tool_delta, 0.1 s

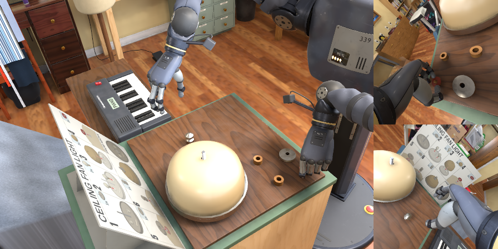R -103 593 751, 0 100 0, -69 0 -73, 70, tips 15 4 124, 24 89 126, 6 89 125, -10 40 66, -21 39 59. L 263 759 605, 0 100 0, 44 0 90, 12, tips 18 -27 106, 18 -65 108, 6 -44 68, -10 -41 61, -21 -40 55. Camera 778, -6 67 74, 100 9 0

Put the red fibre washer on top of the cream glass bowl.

R500500500500500500501t500500500i500499500m500500500r500500500l499500500 L500500495500500500488t500497498i501505498m500500500r500500500l500500500
